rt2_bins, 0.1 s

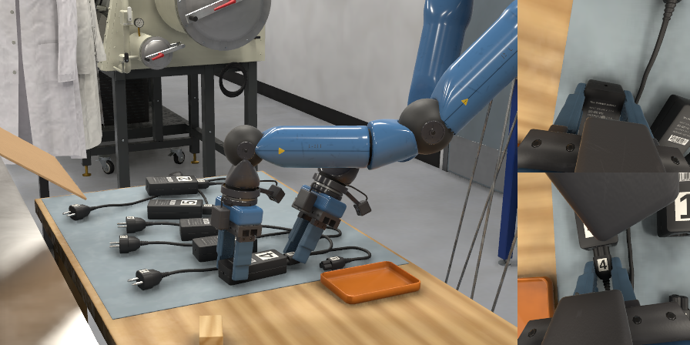R 524 78 877, 49 13 -86, 26 -96 0, 24. L 656 114 876, 12 4 -99, 27 -96 0, 50. Base. Camera 940 1422 1445, -24 -93 -28, -97 25 0

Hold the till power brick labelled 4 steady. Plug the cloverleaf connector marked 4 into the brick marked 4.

0 128 128 128 128 128 128 255 128 128 128 128 128 128 147 128 128 128
